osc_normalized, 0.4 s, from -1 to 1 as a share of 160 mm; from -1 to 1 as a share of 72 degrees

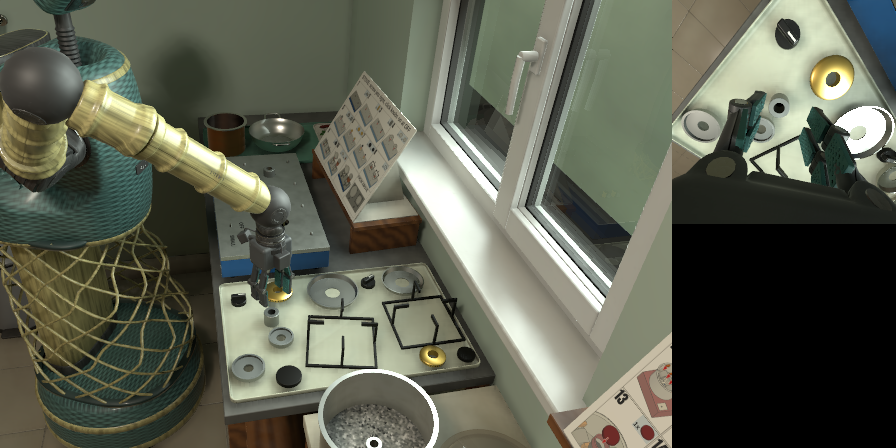R 651 -265 101, 0 1 -100, 55 84 1, 56. Base. Camera 982 -1244 1006, -16 81 -57, 97 23 5

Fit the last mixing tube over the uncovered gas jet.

[0.007, -0.020, -0.110, 0.000, 0.000, 0.000, 0.01, 0.000, 0.000, 0.000]
